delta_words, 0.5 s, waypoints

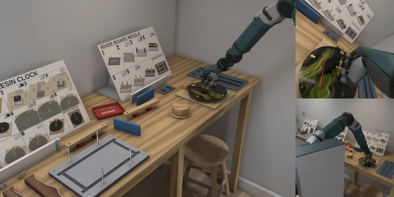R 307 778 1564, -3 100 4, -61 -6 79, 8, tips 17 30 106, 18 64 108, 7 43 74. Base. Camera 1682, 0 48 88, 100 0 0

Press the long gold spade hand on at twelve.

R right 35 up 1 away 57 cw 5 open 1t500500501i500500500m500500500 B500500500
